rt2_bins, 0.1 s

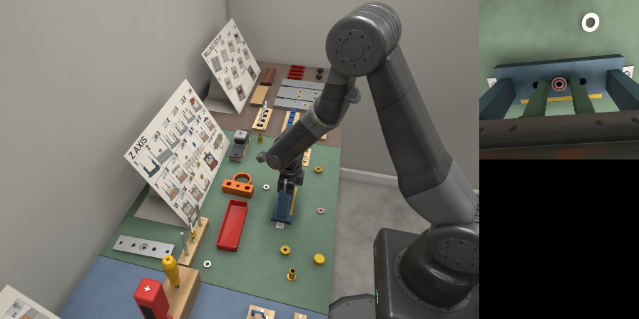R 437 -210 28, 0 0 -100, -1 -100 0, 31. Base. Camera 382 483 811, 21 -71 -67, -96 -27 -2

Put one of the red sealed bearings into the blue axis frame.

0 128 128 128 128 128 128 184 128 128 128
